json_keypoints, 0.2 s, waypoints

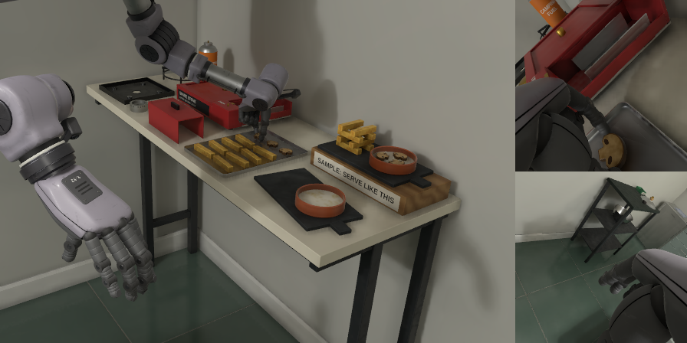R 491 -382 218, 0 0 -100, 100 0 0, 96, tips 15 -12 123, 26 105 124, 5 106 125, -16 106 122, -40 102 103. L 293 585 19, 0 0 -100, 74 -67 0, 22, tips 15 -21 124, 23 -72 126, 5 -44 74, -11 -40 65, -27 -38 59. Base. Camera 884 -860 652, -34 83 -44, 92 40 5
{"right": {"points": [491.1, -382.1, 338.4, 433.1, -382.1, 218.4, 549.1, -382.1, 218.4], "thumb": [15.0, -12.0, 123.1], "index": [25.9, 105.4, 124.4], "middle": [5.0, 106.3, 125.3], "ring": [-16.1, 106.2, 121.7], "little": [-39.7, 102.0, 103.2]}, "left": {"points": [293.1, 585.4, 138.8, 308.6, 571.4, 18.8, 277.6, 599.2, 18.8], "thumb": [15.1, -21.1, 124.3], "index": [22.7, -71.9, 125.6], "middle": [5.0, -43.7, 74.0], "ring": [-11.3, -40.2, 65.4], "little": [-27.1, -37.9, 59.1]}, "base": [0.0, 0.0, 0.000]}

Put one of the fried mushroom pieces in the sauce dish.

{"right": {"points": [491.1, -382.3, 338.7, 433.1, -382.4, 218.7, 549.1, -382.4, 218.6]}, "left": {"points": [294.0, 583.3, 139.8, 303.5, 574.4, 19.8, 284.3, 592.0, 19.8], "thumb": [15.1, -27.1, 123.3], "index": [21.8, -65.7, 125.0], "middle": [5.0, -43.7, 71.5], "ring": [-11.3, -40.2, 62.4], "little": [-27.1, -37.9, 56.1]}}
